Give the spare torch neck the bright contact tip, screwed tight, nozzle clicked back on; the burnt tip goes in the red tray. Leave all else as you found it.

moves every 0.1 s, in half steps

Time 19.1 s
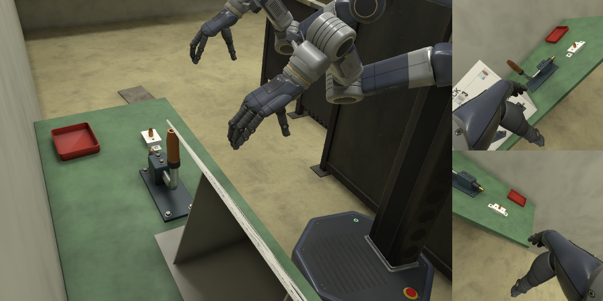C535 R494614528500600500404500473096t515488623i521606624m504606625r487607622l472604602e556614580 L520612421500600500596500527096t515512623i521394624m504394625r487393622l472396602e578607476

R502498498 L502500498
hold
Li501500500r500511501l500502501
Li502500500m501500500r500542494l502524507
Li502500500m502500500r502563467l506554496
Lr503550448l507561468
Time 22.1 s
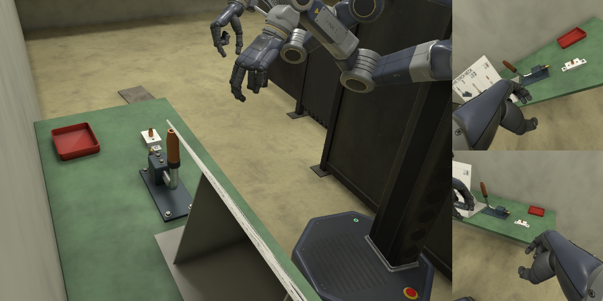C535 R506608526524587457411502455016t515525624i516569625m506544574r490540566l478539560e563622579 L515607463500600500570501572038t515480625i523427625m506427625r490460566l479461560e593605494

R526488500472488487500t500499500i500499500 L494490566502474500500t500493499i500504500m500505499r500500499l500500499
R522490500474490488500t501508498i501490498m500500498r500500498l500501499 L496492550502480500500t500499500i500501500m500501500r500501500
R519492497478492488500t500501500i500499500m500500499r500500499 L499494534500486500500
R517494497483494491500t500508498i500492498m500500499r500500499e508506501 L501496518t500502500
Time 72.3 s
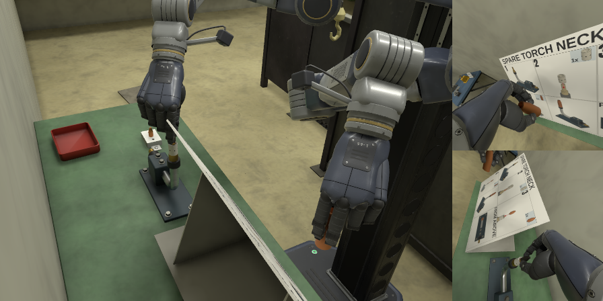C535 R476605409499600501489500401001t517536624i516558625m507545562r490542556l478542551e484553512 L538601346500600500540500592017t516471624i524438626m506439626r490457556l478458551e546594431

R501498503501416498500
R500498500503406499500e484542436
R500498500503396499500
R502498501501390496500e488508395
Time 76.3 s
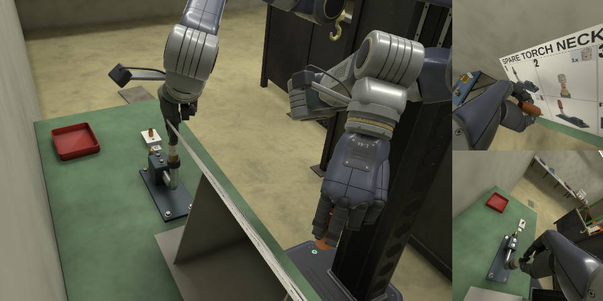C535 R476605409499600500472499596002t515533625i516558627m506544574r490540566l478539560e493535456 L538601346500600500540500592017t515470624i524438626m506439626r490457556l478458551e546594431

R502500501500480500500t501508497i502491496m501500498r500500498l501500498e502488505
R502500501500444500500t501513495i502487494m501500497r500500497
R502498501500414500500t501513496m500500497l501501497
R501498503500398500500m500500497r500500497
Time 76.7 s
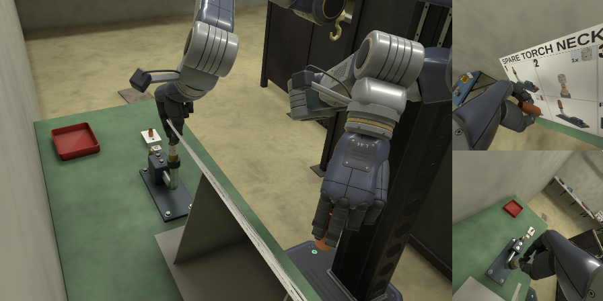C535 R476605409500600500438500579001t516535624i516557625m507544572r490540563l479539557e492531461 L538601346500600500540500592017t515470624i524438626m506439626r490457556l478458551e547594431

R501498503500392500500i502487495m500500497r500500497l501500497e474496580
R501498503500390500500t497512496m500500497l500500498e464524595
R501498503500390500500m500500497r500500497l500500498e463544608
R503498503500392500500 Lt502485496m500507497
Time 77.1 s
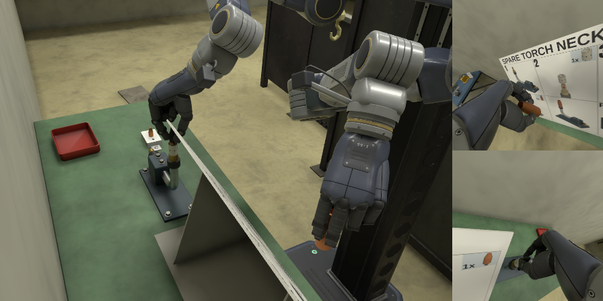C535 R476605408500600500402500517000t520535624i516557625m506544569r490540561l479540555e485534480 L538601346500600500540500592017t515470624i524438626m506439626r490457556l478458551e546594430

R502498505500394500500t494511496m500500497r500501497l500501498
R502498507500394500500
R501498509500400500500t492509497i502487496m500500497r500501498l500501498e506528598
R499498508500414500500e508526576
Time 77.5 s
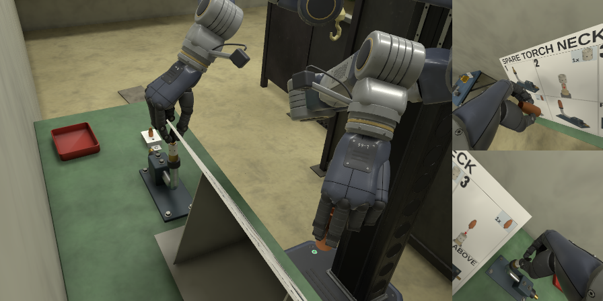C535 R476605408500600501420500440000t521538623i516556625m506544566r490541558l478541553e484539503 L539601346500600500540500592017t515470624i524438626m506439626r490457556l478458551e546594430

R496498509498424499500t491506498i503486495m500501498r500501499e506536558
R495498509499426497500e502546546
R491500507501428498500
R489500507500428500500t496508497i501490496m500500499r500501499l500501499e495554509
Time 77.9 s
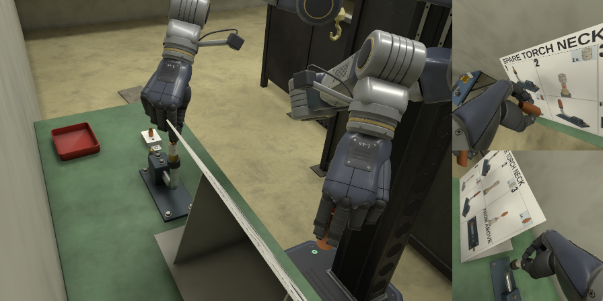C535 R478605408500600500475500403000t514538624i518552624m507545563r490542557l478541552e485548512 L539601346500600500540500592017t515470624i524438626m506439626r490457556l478458551e547594431

R488500504500426500500t502511496i500490496e491558490
R487500501500420500500e487560472
R487500501501414498500e484554451
R487500501501404498500t500510497e484538430
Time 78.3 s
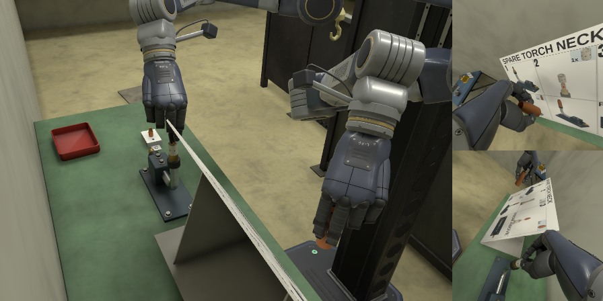C535 R478605409499600500535501406000t517538623i517553625m507545562r490543556l478542551e482559507 L539601346500600500540500592017t515470624i524438626m506439626r490457556l478458551e546594430

R487500499500398500500e484522406
R491500496500400500500e491508400
R491500495501412498500e497496401
R494498493501448498500
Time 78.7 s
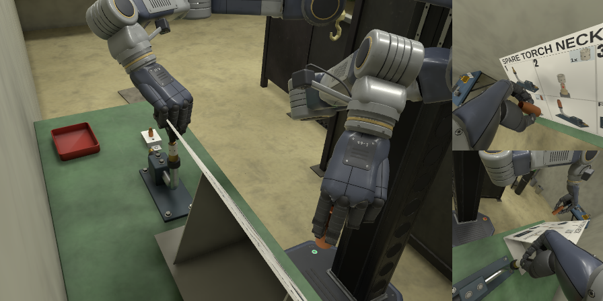C535 R477605410500600500589500455000t518539623i517554625m507545562r490543556l478542551e480562487 L538601346500600500540500592017t515470624i524438626m506439626r490457556l478458551e546594430

R495496492
R497494492 Lt503485496
R497490492
R497486492
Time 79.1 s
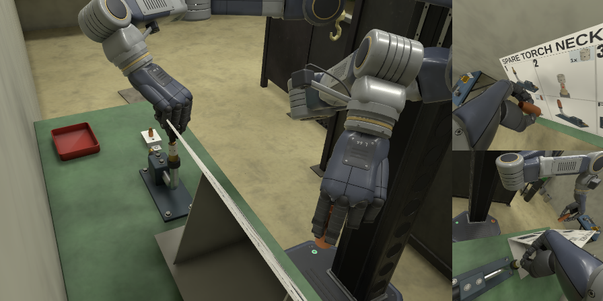C535 R476604410500600500592500462000t518540623i517554625m507545562r490543556l478542551e480561485 L538601346500600500540500592017t516470624i524438626m506439626r490457556l478458551e546594430

R497486492
Rt500508497
R506496502500500500500t499499501i500501501m500498512r500498510l501497509
Rt499500501i500499501
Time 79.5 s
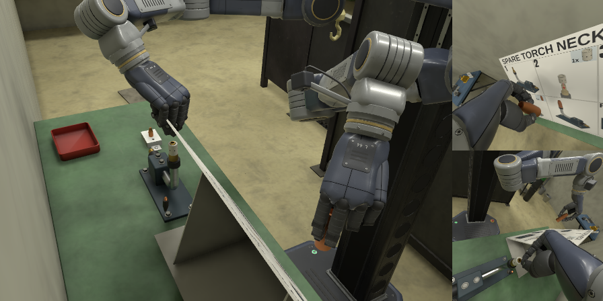C535 R476603408500600500592500461000t516541623i517552625m507544565r490542558l478541553e480560484 L538601346500600500539500592017t516470624i524438626m506439625r490457556l478458551e546594430

R504498501t499501501
Rt499503501
Rt500503499i501496499
Rt500505498i501494498m500500498r500500498l500500498
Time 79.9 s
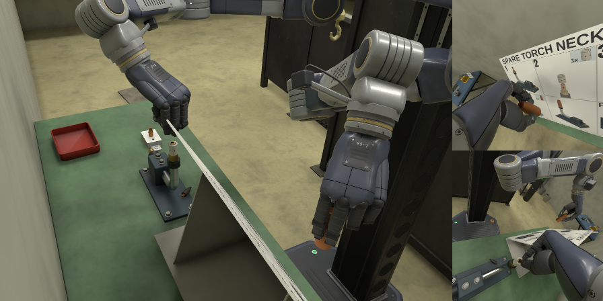C535 R476603408500600500592500461000t516540625i517552626m507543574r490541566l479539560e480560484 L538601346500600500540500592017t516470624i524438626m506439625r490457556l478458551e546594430

R504500500i501493498m500500497r500500497
Rm500500497l501500497
Rm500500497r500500497l501501498
R503498499m500500497l500501498
hold
R508498507497500501500t500503499i501498499
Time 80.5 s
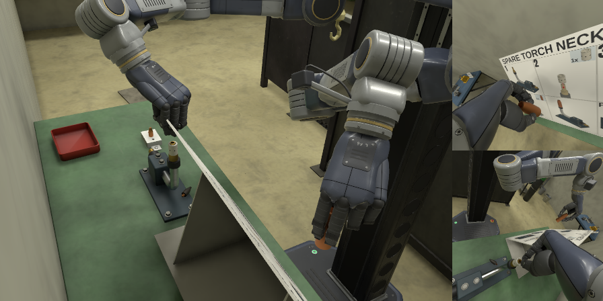C535 R476603408500600500592500461000t515540624i517551625m507543569r490541561l479540556e480560484 L538601346500600500540500592017t516470624i524438626m506439625r490457556l478458551e546594430

R516500519492502505500t500497499i500505500m500500502r500500502l500500501
R527502536483504511500t499490500i498515501m500500505l501499503
R538504551475506514500t500489500i498517501m500500505e511522611
R543514557471508515500i499512499r500500502l500499502
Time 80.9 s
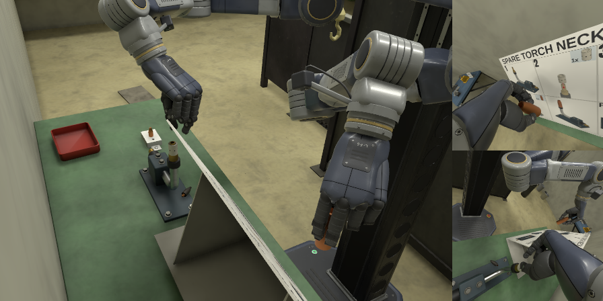C535 R481603415492599488591502458006t515531624i516561626m507543573r490541563l479539558e481563500 L538601346500600500540500592017t516470624i524438626m506439625r490457556l478458551e546594430

R540528553468508516500t500496500i499505499r500500502l500500502
R531540542468508516500 Lt501485495m500506498
R523554530468508516500r500500502e555570587
R517566523468508516500e565578576
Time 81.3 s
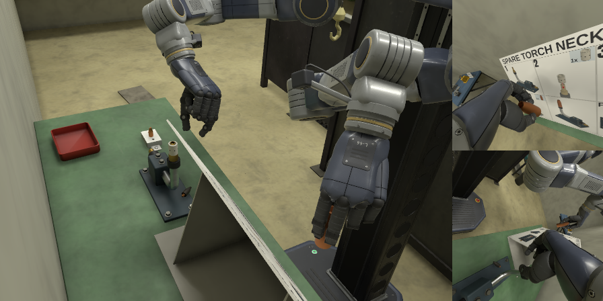C535 R486612424479592466588502452012t515528624i515566625m507543574r490541565l479539560e491577523 L538601346500600500540500592017t516470624i524438626m506439626r490457556l478458551e546594430

R512572519468508516500e575586562
R508572514470508517500t500501500e580586549
R504568506473506515500e577578533
R499562497481504512500
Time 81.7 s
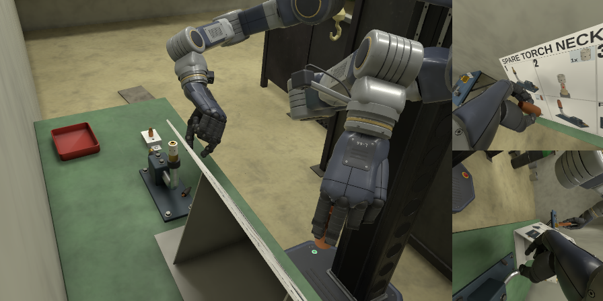C535 R487627426466578447585500447011t515528624i515566625m507543574r490541566l479539560e508595535 L538601346500600500540500592017t516470624i524438626m506439626r490457556l478458551e546594430

R494560487
R492552482
R491538484
R495522490500500500500
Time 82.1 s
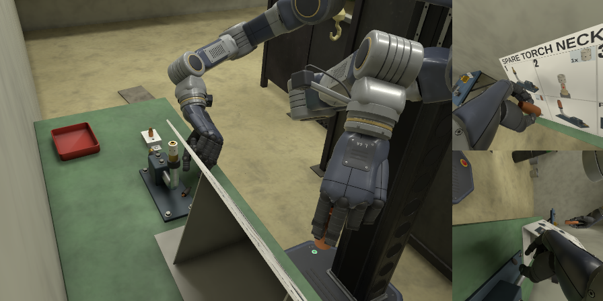C535 R485638423464575445584500446011t515528624i515566625m507543574r490541566l479539560e511602532 L538601346500600500540500592017t516470624i524438626m506439626r490457556l478458551e546594430

hold
hold
hold
hold
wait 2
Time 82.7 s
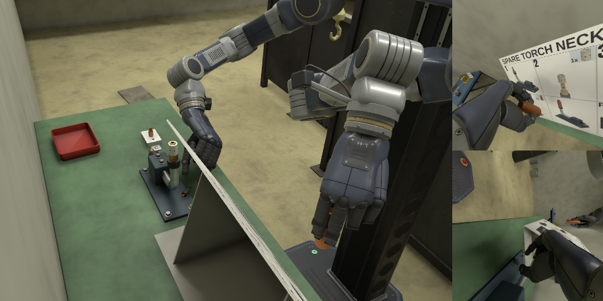C535 R485640422464575445584500446011t515528624i515566625m507543574r490541566l479539560e511603532 L538601346500600500540500592017t516470624i524438626m506439626r490457556l478458551e546594430

R501498498
hold
hold
hold
R498508493
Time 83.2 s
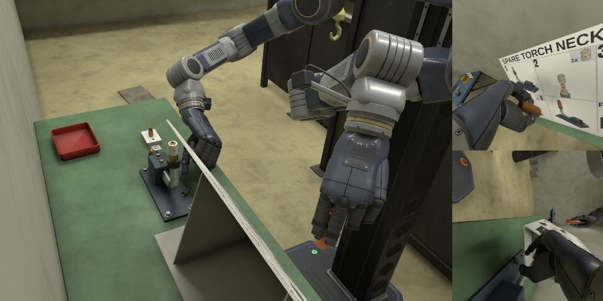C535 R485639422464575445584500446011t515528624i515566625m507543574r490541566l479539560e511603531 L538601346500600500540500592017t516470624i524438626m506439626r490457556l478458551e546594430

R494520487
R492528482e489506483
R491528479
R493522485
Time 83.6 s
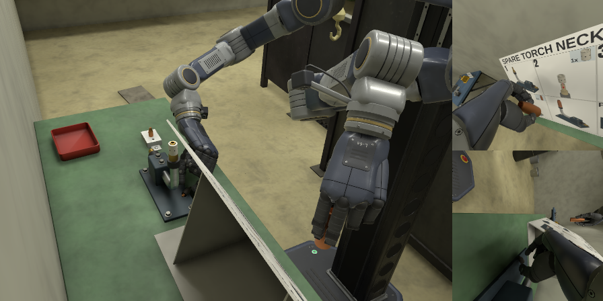C535 R482645419464575445584500446011t515528624i515566625m507543574r490541566l479539560e509604528 L538601346500600500540500592017t516470624i524438626m506439626r490457556l478458551e546594430

R495514490t500504500i500496500
R498508495500502500500t500505500i500495500
Ri501495500
Rt501504500i501494500
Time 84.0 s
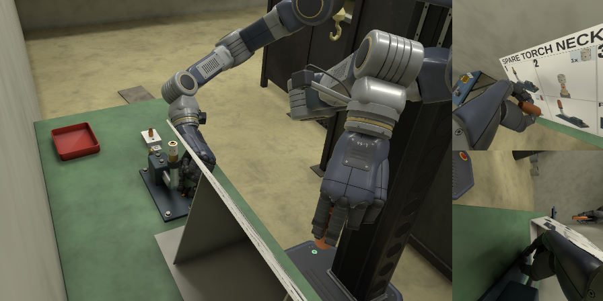C535 R481647417464575445584500445005t515532624i515563626m507543574r490541566l479539560e509605526 L538601346500600500540500592017t516470624i524438626m506439626r490457556l478458551e546594430

Rt500504500i501493500
Rt500504500i501493499
Rt500501500
Rt500505498i501492497m500500499r500500499l500500499
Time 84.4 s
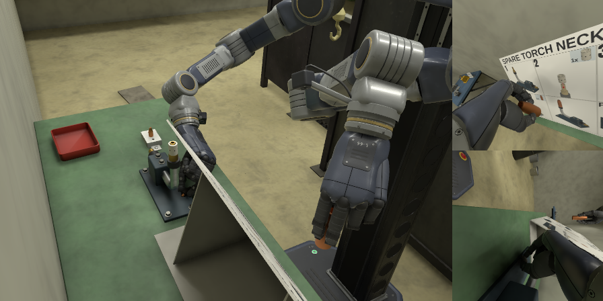C535 R482647417464575445584500445001t515535625i516559626m507543574r490541566l479539560e509605526 L538601346500600500540500592017t516470624i524438626m506439626r490457556l478458551e546594430

Rt501510496i502488496m500500497r500500497l500500497
Rt501514495i502486495l501500497
R502500501t501513496m500500497r500500497
Rm500500497r500500497l501501497
